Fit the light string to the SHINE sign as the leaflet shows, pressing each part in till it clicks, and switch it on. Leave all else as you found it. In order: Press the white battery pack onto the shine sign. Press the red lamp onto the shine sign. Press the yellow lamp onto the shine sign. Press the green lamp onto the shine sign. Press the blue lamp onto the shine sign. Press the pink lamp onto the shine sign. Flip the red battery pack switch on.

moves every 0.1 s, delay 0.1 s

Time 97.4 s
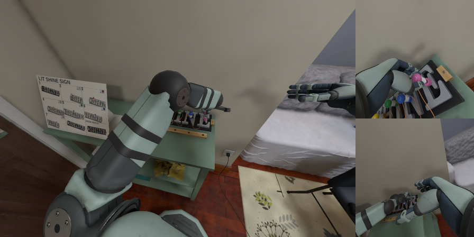C546 R573539313415530542550525583081t513490603i518589604m503590605r489590602e612539204 L538618376500600500489500401011t513472604i519448605m505449605r492464547e492534306

L498505499
L499505500
L498506499
L498508499
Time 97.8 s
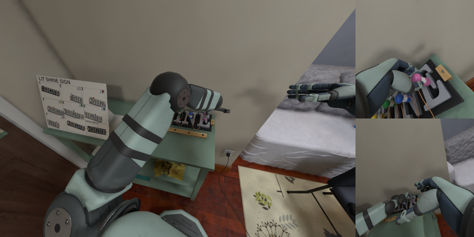C546 R573539313415530542550525583081t513490603i518589604m503590605r489590602e612540205 L538619376500600501489501401011t513472604i519449605m505450605r492464547e492536307

L498509499
L499509499
L499511498
L498512498
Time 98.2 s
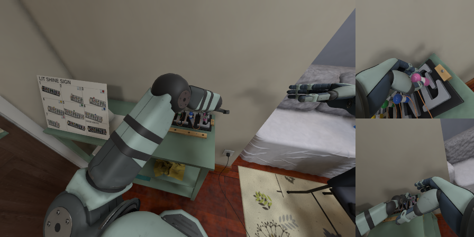C546 R573539313415530542550525583081t513490603i518589604m503590605r489590602e612540205 L538621377501600501490501401010t512472604i519449605m505450604r492464547e493537308

L498514498
L498514499
L498514498i499509497m500508497
L498516498
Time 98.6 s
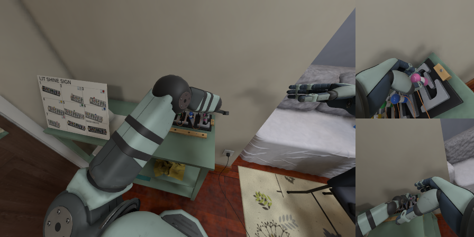C546 R573539313415530542550525583081t513490603i518589604m503590605r489590602e612540206 L538622377501600502490502401010t512472604i519450605m505450604r492464547e493538309

L499500500499500500500
hold
hold
hold
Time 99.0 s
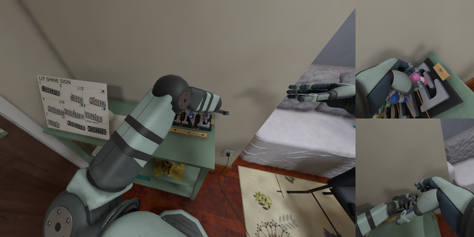C546 R573539313415530542550526583081t513490603i518589604m503590605r489590602e612539205 L538622376501600501490501401010t512473604i520451605m505451605r492464547e493537307

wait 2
L499499499t502489497i499505499m500505498
Lt500499500i500501500m500501500
L499498499t500501500i500499500m500499500
hold
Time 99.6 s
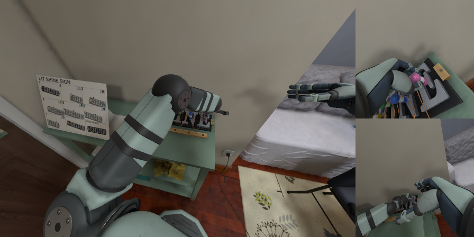C546 R573539313415530542550525583081t513490603i518589604m503590605r489590602e612539204 L538622376501600501490501401013t512474604i520449605m505449606r492464547e493537307

L498498499t500500499m500499500
L498496499t500501500i500499500m500499500
L498487499t500504500i500496500m500495500
L497477499t501509500i500491499m500490499r500501504
L487470501502500500500t501511500i500487499m500487499r500502505
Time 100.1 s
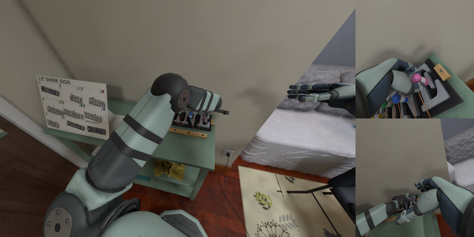C546 R573539313415530542550525583081t513490603i518589604m503590605r489590602e612539204 L538619376501600501490501401020t512478604i520445606m505445606r492464547e491534306

L474470502504499500500t501507500i499490499m500491499r500502505
L460479504508498500500t500503500i500496500m500497500r500501504
L450490505510498500500i500501500r500500503
L447496505510497500500t500499501i500502501m500502501
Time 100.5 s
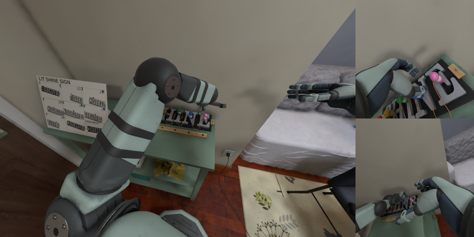C546 R572539313414530542550525583081t513490603i518589604m503590605r489590602e612540205 L526609377501600509491509401038t513485604i520435605m505435605r492467554e482524304

L446496505510497500500t500499500
L447497505511497500500t500499500r500500501
L447498506511498500500
L447500508510498500500
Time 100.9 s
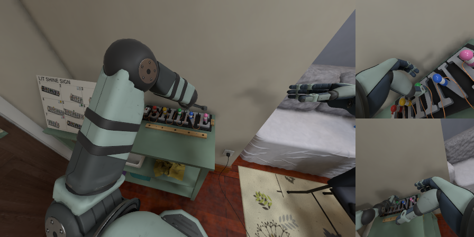C546 R573539313415530542550525583081t513490603i518589604m503590605r489590602e612540204 L507608380501598522495522403036t513485604i520436605m505437606r492466555e475519303

L447502510509498500500
L448504511508497500500
L448505511508497500500
L448506513508498500500
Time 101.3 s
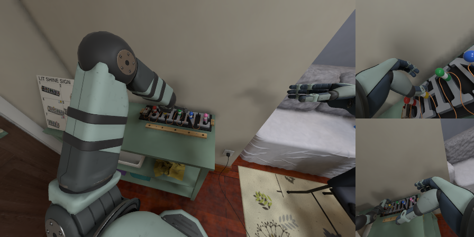C546 R573539313415530542550525583081t513490603i518589604m503590605r489590602e612540205 L486609384500594535498535406035t513484604i520437605m505437606r492466555e464518306

L450507514508498499500
L450509515508498499500
L450510515507498500500
L451509515507499500500
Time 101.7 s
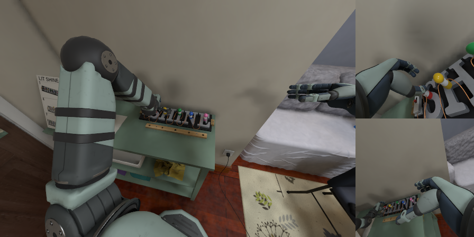C546 R573539313415530542550525583081t513490603i518589604m503590605r489590602e612540205 L465612391499589545501545411035t513484604i520437605m505437606r492466555e452521311

L456508514507499500500
L465506510505499500500
L476504506503499500500
L487501503
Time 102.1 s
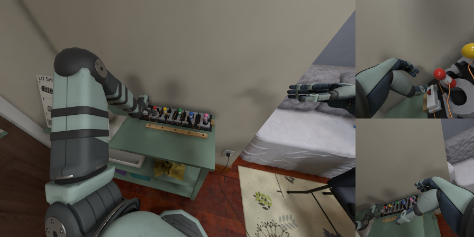C546 R573539313415530542550525583081t513490603i518589604m503590605r489590602e613540204 L446615397498585553503553415035t513484604i520437605m505437606r492466555e442527315

L494500501501500500500
L499500500501500500500
hold
hold
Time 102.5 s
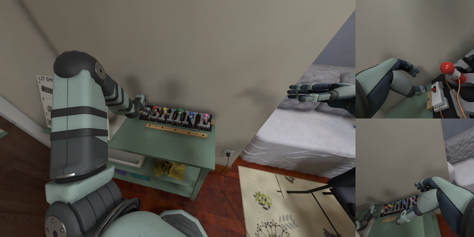C546 R573539313415530542550525583081t513490603i518589604m503590605r489590602e612540204 L444616398498584554503554416035t513484604i520437605m505437606r492466555e441528316

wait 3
L500499498
hold
L500499498
hold
hold
L500508501
